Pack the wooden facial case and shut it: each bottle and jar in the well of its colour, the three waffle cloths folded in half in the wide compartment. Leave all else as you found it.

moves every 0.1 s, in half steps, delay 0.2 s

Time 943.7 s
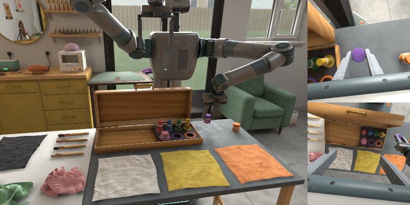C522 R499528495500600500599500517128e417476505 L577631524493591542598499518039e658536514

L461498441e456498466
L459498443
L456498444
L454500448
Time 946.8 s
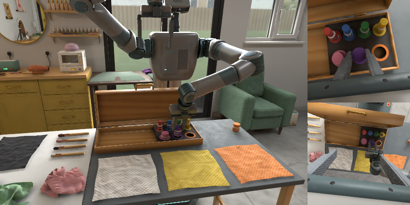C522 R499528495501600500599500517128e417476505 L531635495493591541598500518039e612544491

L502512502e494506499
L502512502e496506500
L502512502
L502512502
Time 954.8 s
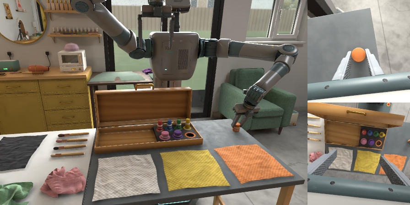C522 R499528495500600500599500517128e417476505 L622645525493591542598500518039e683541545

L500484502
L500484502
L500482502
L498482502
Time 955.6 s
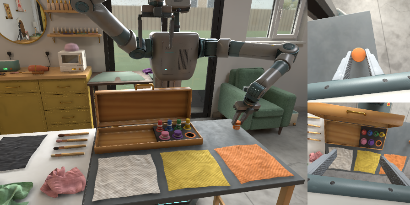C522 R499528495500600500599500517128e417476505 L622640525493591542598500518039e684539546

L496482500
L496482500
L494484499
L494484499
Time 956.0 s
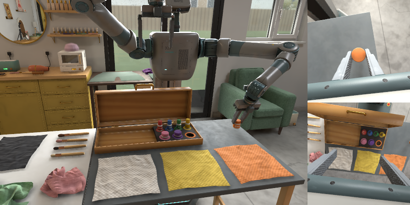C522 R499528495500600500599500517128e417476505 L622638525493591542598500518039e684537546

L494484499
L494484499
L492484499
L492484499
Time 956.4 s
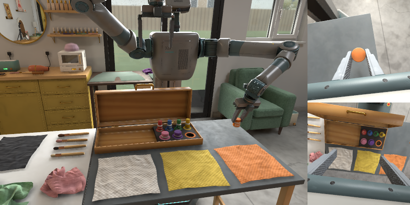C522 R499528495500600500599500517128e417476505 L621636525493591542598500518039e684536546

L492484499
L492484499
L492484499
L492484497
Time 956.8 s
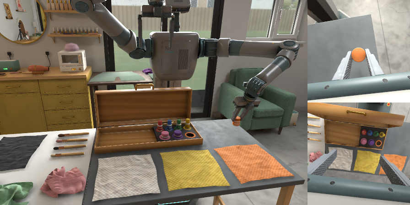C522 R499528495500600500599500517128e417476505 L621634524493591542598500518039e684535546

L492486497
L494490499
hold
hold
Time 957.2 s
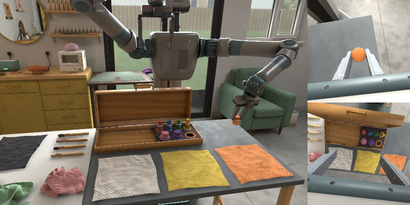C522 R499528495500600500599500517128e417476505 L619631524493591542598500518039e684534545

hold
L496498500
L492498499
L484498496
L481498494
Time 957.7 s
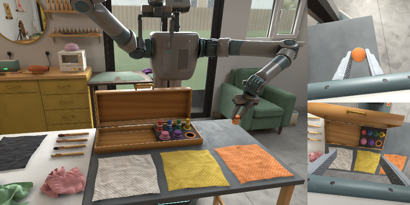C522 R499528495500600500599500517128e417476505 L619631524493591542598500518039e683534545

L475498491
L469498488
L463498486e477496461
L458496485
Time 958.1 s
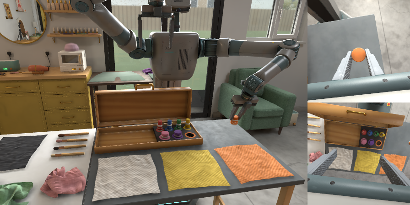C522 R499528495500600500599500517128e417476505 L616631522493591542598500518039e682534543

L452496482
L446498479
L440498477
L437498474
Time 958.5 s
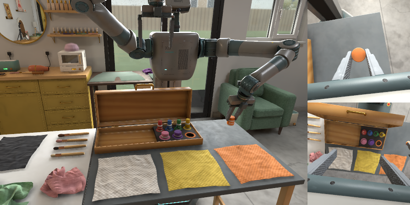C522 R499528495500600500599500517128e417476505 L609631520493591542598500518039e678534536

L433498474e453500440
L431498473
L428498475
L428498475
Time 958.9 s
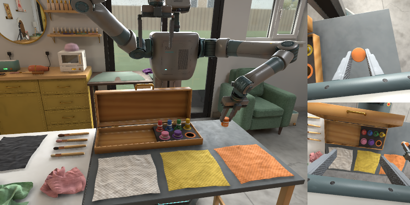C522 R499528495500600500599500517128e417476505 L599631515493590542598500518039e672535528

L430498475
L430498475
L430498475e442504449
L428498475
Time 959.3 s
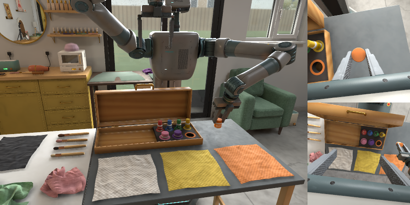C522 R499528495500600500599500517128e417476505 L588631511493590542598500517039e664535518

L430498475
L428498475
L430498477
L430500477
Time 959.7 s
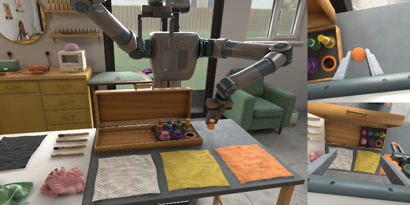C522 R499528495500600500599500517128e417477505 L577631507493590542598500518039e654536510

L430500479e438506460
L430502479
L431504484
L435506486
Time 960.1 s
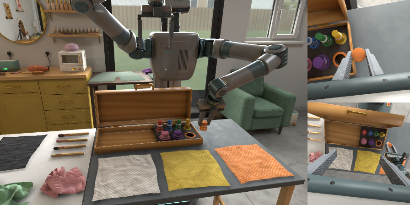C522 R499528495500600500599500517128e417476505 L566631503493590542598500518039e645537504

L441508489
L449510490
L459512493
L466512494
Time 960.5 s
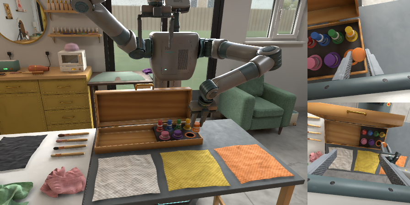C522 R499528495500600500599500517128e417476505 L555632500493590542598500518039e635539498

L474510497
L480506498
hold
hold
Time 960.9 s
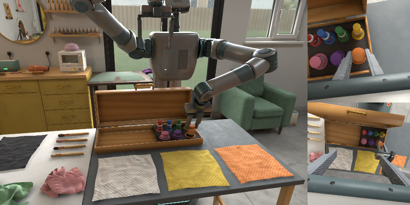C522 R499528495500600500599500517128e417476505 L550634499493590542598500518038e630541496

hold
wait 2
L502502500
L502508500
L502512500
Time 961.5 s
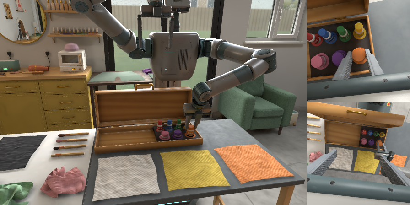C522 R499528495500600500599500517128e417476505 L548635499493591542598500518038e628542495

L502514500e498506500
L502512502e498504500
L502512502
L502498502
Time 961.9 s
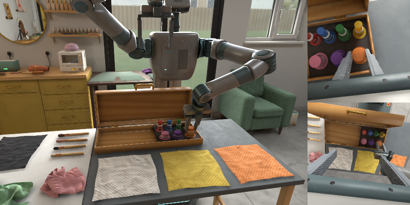C522 R499528495500600500599500517128e417476505 L549637498493590542598500518038e628543495

hold
hold
hold
hold
